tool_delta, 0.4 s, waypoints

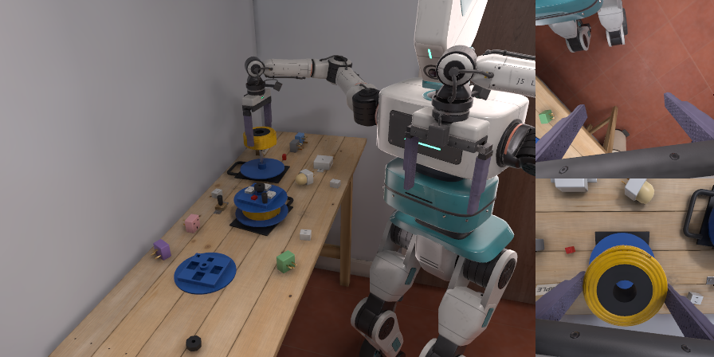R -71 636 1533, 0 100 0, -49 0 -87, 122. L 315 470 773, 0 100 0, 65 0 -76, 128. Base. Camera 794, -3 47 88, 100 7 0

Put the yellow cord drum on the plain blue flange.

R496495504500500498490 B500500500
